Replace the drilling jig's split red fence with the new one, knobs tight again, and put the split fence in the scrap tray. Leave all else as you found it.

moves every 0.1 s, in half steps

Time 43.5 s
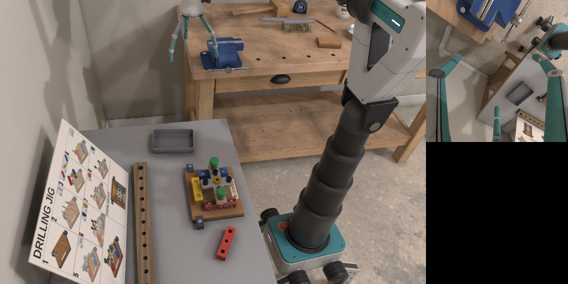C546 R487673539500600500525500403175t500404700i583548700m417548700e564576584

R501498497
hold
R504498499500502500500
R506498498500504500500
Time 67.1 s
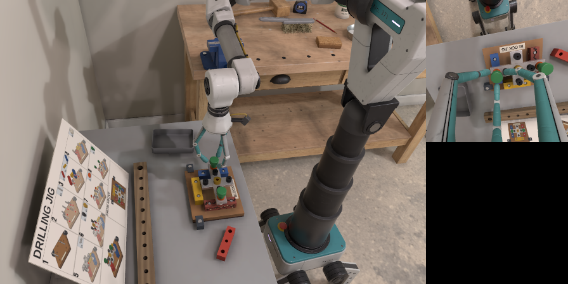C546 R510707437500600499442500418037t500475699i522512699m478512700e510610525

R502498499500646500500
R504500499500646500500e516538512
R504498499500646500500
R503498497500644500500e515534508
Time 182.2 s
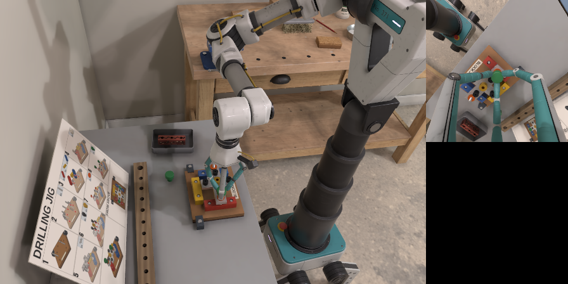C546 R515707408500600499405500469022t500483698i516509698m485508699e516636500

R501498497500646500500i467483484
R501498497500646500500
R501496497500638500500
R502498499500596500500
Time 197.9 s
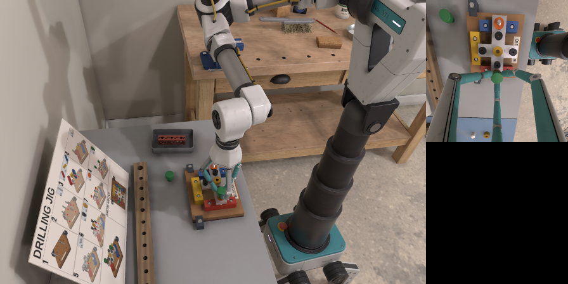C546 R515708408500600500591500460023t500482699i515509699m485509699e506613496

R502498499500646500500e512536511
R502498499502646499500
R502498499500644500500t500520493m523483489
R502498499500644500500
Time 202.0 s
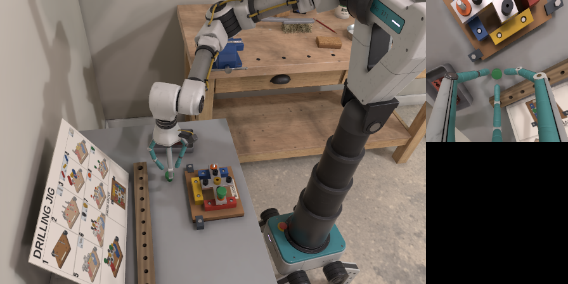C546 R474719436501600500425500434040t500473700i523513699m477514700e515630516

R498504501
hold
hold
hold
R504512499
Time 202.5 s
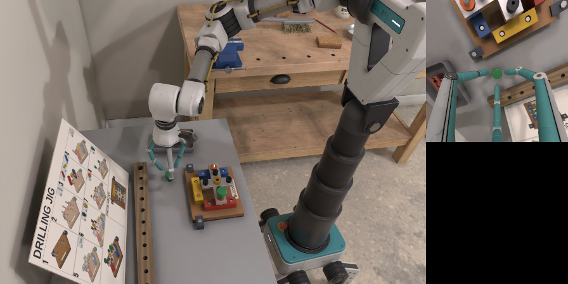C546 R474720436500600500427501432040t500473700i523513699m477514700e515630516

R504524501
R504532501498500501500
R504528499t500504500i498499500m502498500e504508499
R502518499t500506500i496498500m504497500
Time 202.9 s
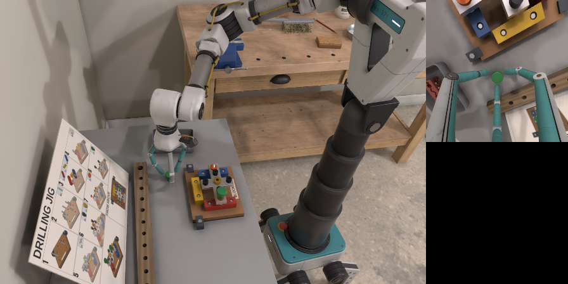C546 R474725436500600500427500432037t500476700i522512699m478513700e516632515

R501506497501500502500t500506500m504497500
Rt500506500i496498500m504497500
R502498499i496498500m504497500
Ri496498500m504498500
Rt500504498i496498498m505497498
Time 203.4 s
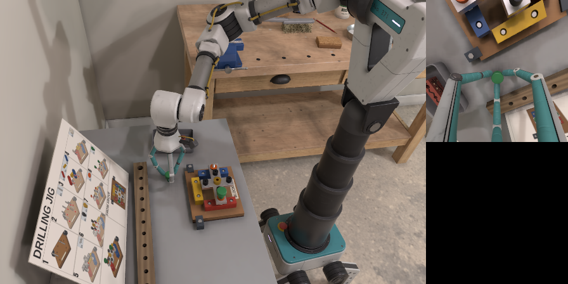C546 R474726436500600500427500432027t500482700i518510700m482510700e516632515

Rt500509497i491495497m510494496
R504496499
R506486498500498500500t500509497i489494496m511493496
R510476499500490500500i489493496m511493496
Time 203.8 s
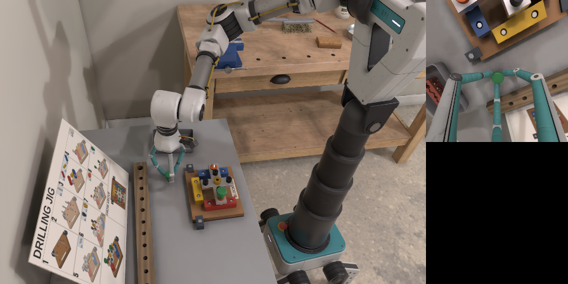C546 R474725436500600500427500432024t500483699i517510699m483510699e516632515

R516466499500470500500t500509497i488493496m512493496
R525464499500446500500
R533464498500416500500
R537464499500392500500e488462521
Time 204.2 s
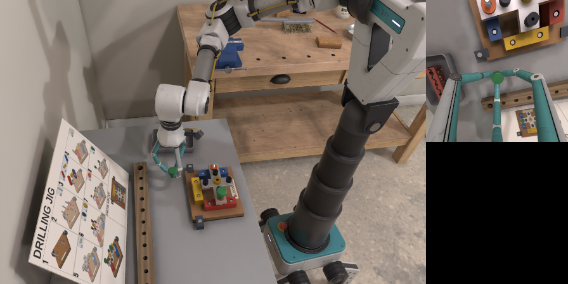C546 R478720436500600500450500413024t500483699i517510699m484510699e515628518

R538464501500376500500e485456519
R538466501500370500500t500510497i486492495m514491495
R538468501500370500500t500511496i485491494m515490494
R538468501502370499500t500511497i485491495
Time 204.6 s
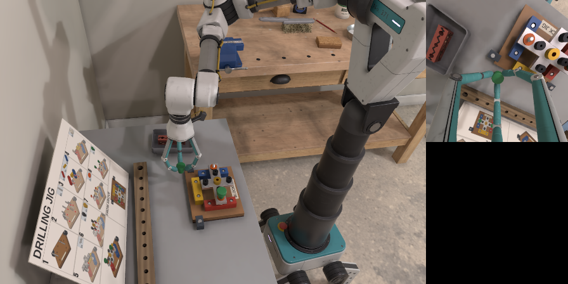C546 R484714436500600499526499403024t500484699i517510699m484510699e513621522

R539468498502370499500m515491494
R542470500501368497500e488458510
R540470500499368498500
R540470500500368500500
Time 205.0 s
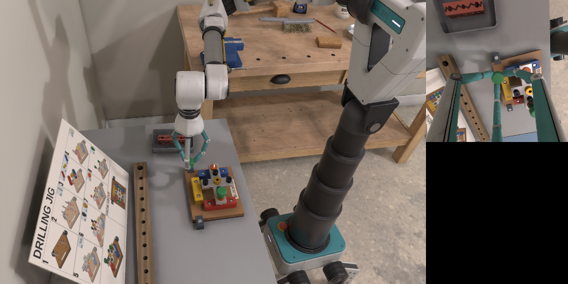C546 R491709436500600500588499452024t500483699i517510699m484510699e511614523

R542470500500370500500
R544472499500370500500
R541472498500368500500e493464504
R544476499500368500500e493462504
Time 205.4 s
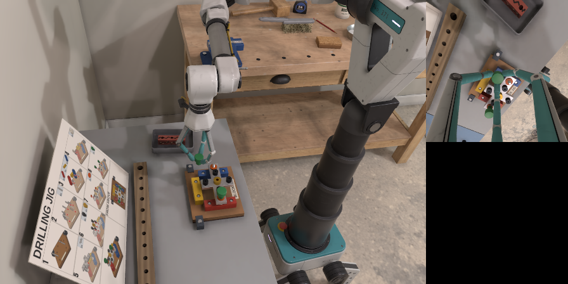C546 R498704436500600500595500531024t500483699i517510699m484510699e510608524

R544476499500370500500
R546480500500376500500
R546486500500394500500
R544496501500418500500
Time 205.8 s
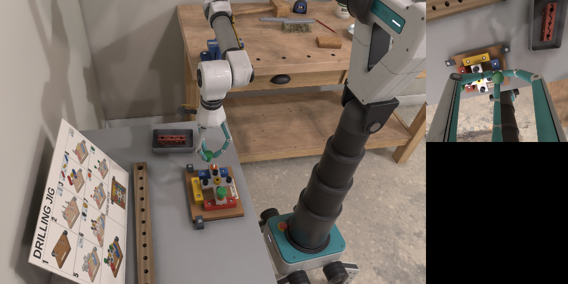C546 R506701437500600500547500588024t500483699i517510699m484510699e508603524

R534508500502450499500
R518516499502474499500
R510514497
R504506499
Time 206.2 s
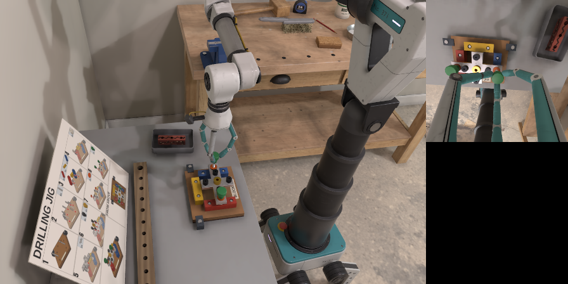C546 R510703437500600501525499597024t500483699i517510699m484510699e508603524

hold
hold
hold
hold
R501502496
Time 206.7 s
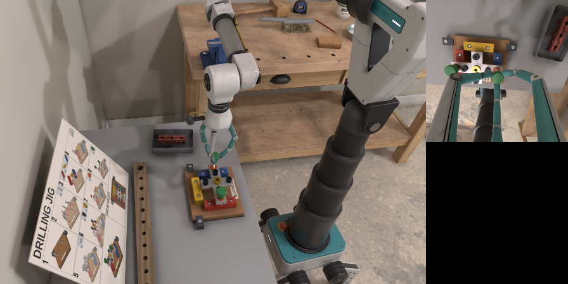C546 R510703437500600501526499597024t500483699i517510699m484510699e508603524

R501506496
R503508495
R503510497
R504510499
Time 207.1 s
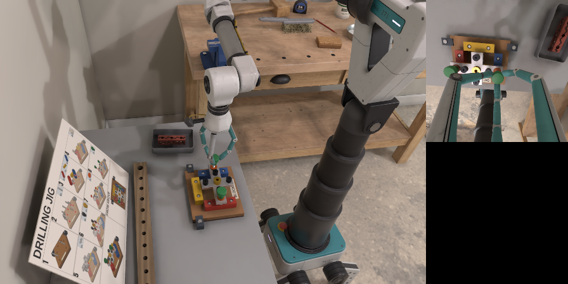C546 R510705436500600501526499597024t500483699i517510699m484510699e508604523

R502510499
R502510499
R501508497
R501506497
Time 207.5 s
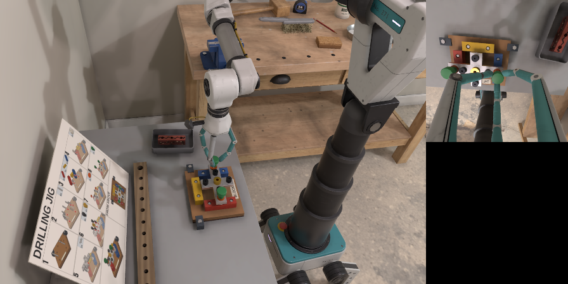C546 R510707436500600501526499597024t500483699i517509699m484510699e508606523

hold
hold
R502500499498550501500t500513496i482490493m518490493
R503500501500600500500t500516495i479488492m521488492
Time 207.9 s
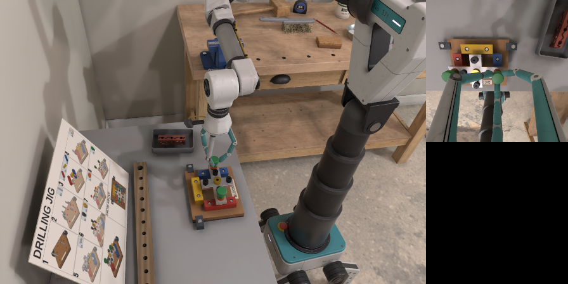C546 R510707436500600500540500591024t500484699i517509699m484510699e509606523

R503500501500634500500i478488491m521487491e512528519
R503500501500642500500
R503500501500644500500
R504500501500646500500
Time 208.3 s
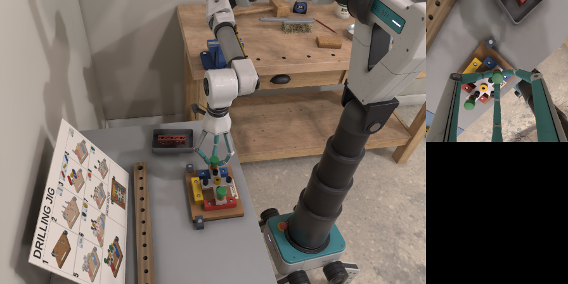C546 R509707437500600500596500528023t500483699i517509699m484510699e511612525

R504500501500646500500
R504500501500646500500
R504500499500644500500t500517494i477489491m521487491e516534510
R504500499500644500500
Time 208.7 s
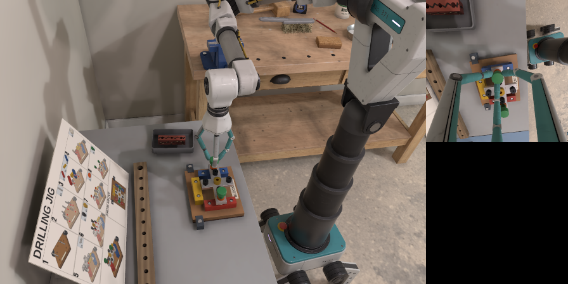C546 R509707437500600499587500452023t500483699i517509699m484509699e514619527

R504500499500646500500
R503500497500646500500t500517494i476488491m522486491
R503500497500646500500
R503500497500644500500e520538504
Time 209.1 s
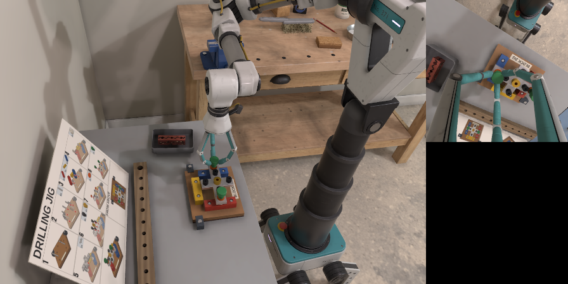C546 R510707437500600500505500400023t500483699i517509699m484509699e517626528

R503500497500644500500
R503500497500646500500t500518494i475488490m523486490
R501500497500646500500
R501500497500646500500e525540501
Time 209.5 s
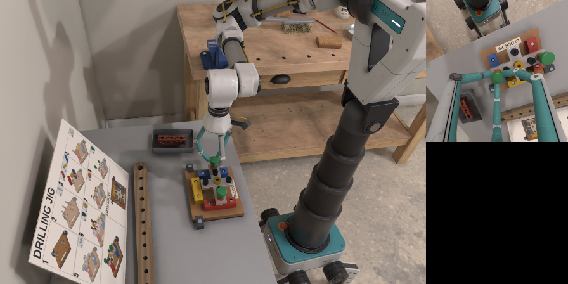C546 R510707437500600500425500433023t500483699i516509698m484509699e521634528

R501500496500646500500m523485490
R501500496501646502500
R499500498501646502500
R499500498501644502500e532544494
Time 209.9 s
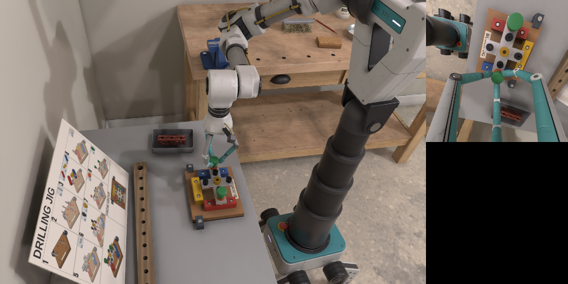C546 R510707437500600500401500517023t500483699i516509698m484509699e526642526

R499500498500644500500
R499500498500636500500t500514495i481490493m518489493
R500500500501594502500t500505499i494497498m506496498
R500500500501538502500t500499500i501500500m499500500
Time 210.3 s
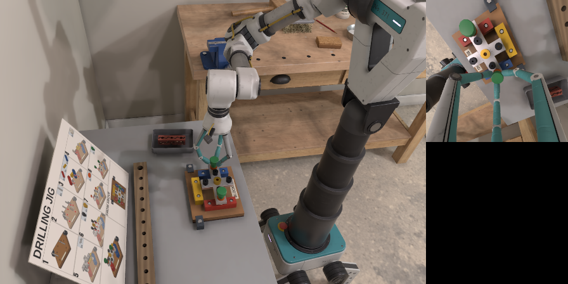C546 R510707437500600500437500577024t500482699i517509699m484509699e532649524

R500498500501462502500t500499500i501501500m499501500
R500498500500404500500t500499500i501501500m498501500e472460517
R502498499500368500500t500498500i501501500m498501500
R502498499500358500500t500497500i503502500m497502500
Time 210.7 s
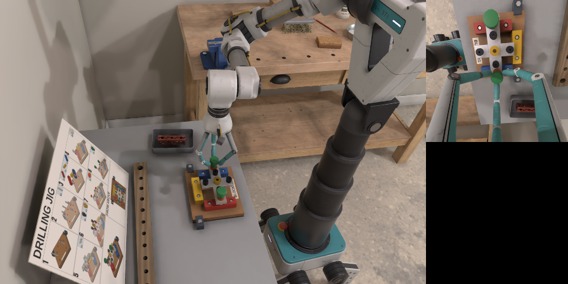C546 R510708437500600500405500531030t500479699i519510699m481510699e528645526

R502498499500356500500i502501500m498501500
R502496499500356500500t500497500e469450514
R502496499500354500500m500501500
R504496499500354500500i501501500m499501500
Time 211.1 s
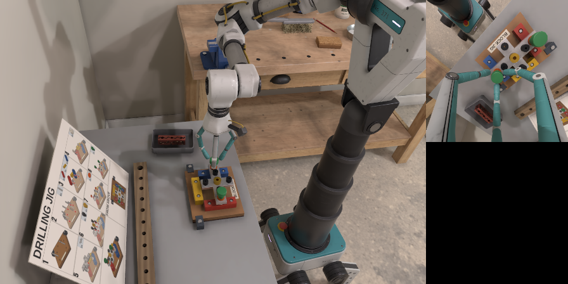C546 R510707437500600500416500445035t500476699i520511699m479512699e523636527

R503498497500354500500t500499500
R501498497500356500500e476452505
R501498497500356500500
R502496499500356500500
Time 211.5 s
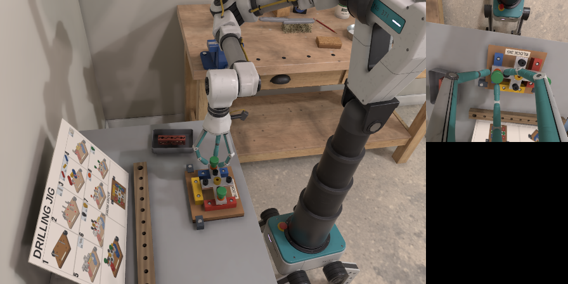C546 R509707437500600500479499402037t500475699i521512699m478512699e518628528

R504498499500354500500i500500501
R504496499500354500500
R501496497500354500500
R501496497500356500500e480456498
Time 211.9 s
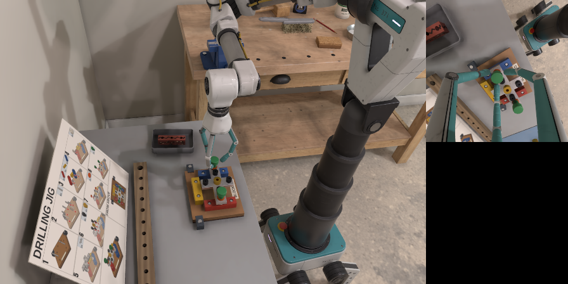C546 R510707437500600499572499431037t500475699i522512700m478512699e515622527

R502498499500356500500
R504498499500356500500
R504498499500354500500
R501496497500354500500
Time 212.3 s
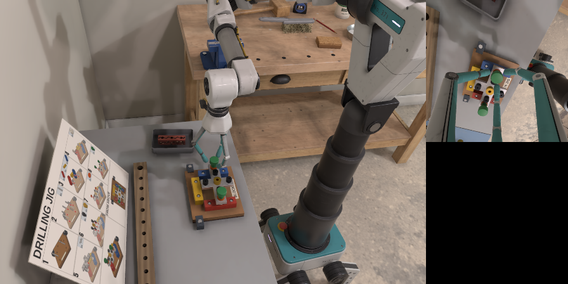C546 R510707437501600500599499513037t500475699i522512700m478512699e512615526

R501498497500354500500
R502496499501358502500t500502500i497498499m502499500e487460493
R502496499501370502500t500505500i495497499m503498500
R502496499500386500500i495498500m503498500
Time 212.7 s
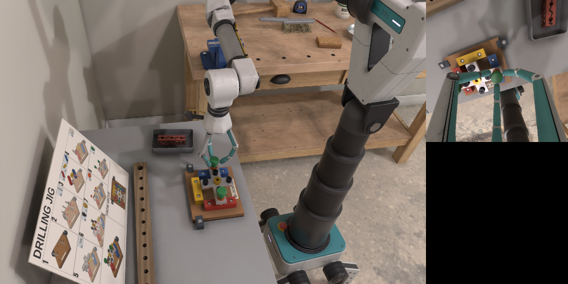C546 R510707437500600500556500583030t500479699i518510699m481511699e509608524

R504498499500416500500t500505500i496498500m503498500
R502498499500452500500m503498500
R504498499500520500500t500499500m504498500
R504500499500584500500t500505498i494496498m506497498
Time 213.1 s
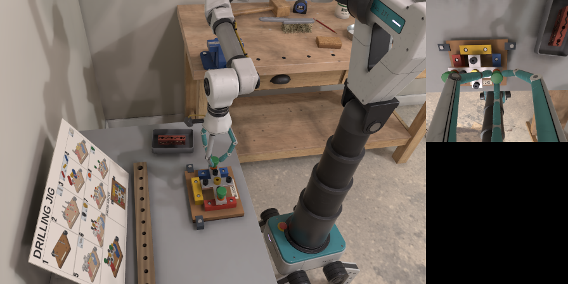C546 R510707437500600500542500591027t500480700i517509699m483510699e509606524

R504500499500628500500t500516495i481489493m518490494
R502500499500642500500t500525491i469484487m527483488
R501498497500644500500t500526490i468484485m528481486e512530513
R502498499500644500500t500524491i469484486m526481487
